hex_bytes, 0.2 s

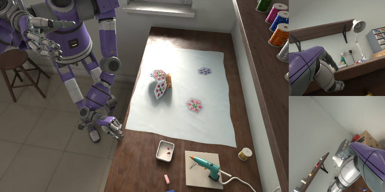R -215 281 437, 99 10 -7, -7 -2 -100, 96, tips 15 -12 123, 21 106 124, 4 106 125, -13 107 122. L -133 847 431, 65 51 -56, -57 82 8, 20, tips 15 -23 125, 15 -71 125, 6 -43 75, -10 -40 66. Camera 1590, -1 78 63, 100 1 0

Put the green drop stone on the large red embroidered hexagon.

80080080080080080000080080080080080080080080080080080080080680E7F8800800800CB8800800800800800800800800800800800800
